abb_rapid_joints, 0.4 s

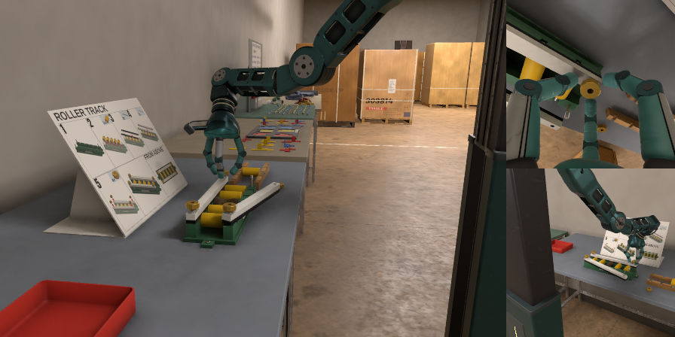R joints 18 36 53 36 -106 67, 531 -84 81, 0 -1 -100, 17 -98 0, 38, tips 0 -28 152, 23 14 152, -24 14 152. Torso joints 828. Base. Camera 144 941 349, 27 -93 -23, -96 -28 0
MoveAbsJ [18.2,35.6,52.7,35.8,-106.4,66.6], vmax, fine, tool0;
g_MoveTo 38.1;
Set_thumb [0.0,-27.5,152.0];
Set_index [23.5,13.6,152.3];
Set_middle [-23.7,13.7,152.3];
Set_torso [827.9];
Set_base [0.0,0.0,0.0];

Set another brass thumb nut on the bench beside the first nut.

MoveAbsJ [18.8,22.5,75.3,36.9,-82.2,112.3], vmax, fine, tool0;
Set_thumb [0.0,-27.6,152.0];
Set_index [22.9,13.3,152.2];
Set_middle [-24.0,13.3,152.2];
